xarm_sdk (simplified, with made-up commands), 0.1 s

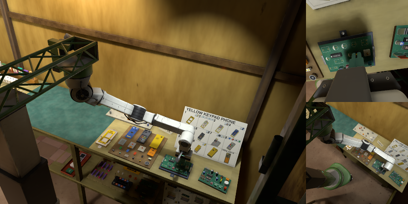R 555 -555 906, 14 1 -99, 4 -100 0, 4. Base. Camera -507 -771 2084, 76 32 -57, 43 -90 7
arm.set_servo_cartesian([554.9, -555.4, 906.5, -179.9, -7.8, 2.3])
arm.set_gripper_position(33)
base.move(0.0, 0.0, 0.0)

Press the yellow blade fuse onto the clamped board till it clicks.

arm.set_servo_cartesian([555.2, -555.4, 905.5, -179.9, -7.8, 2.3])
arm.set_gripper_position(0)
base.move(0.0, 0.1, 0.0)
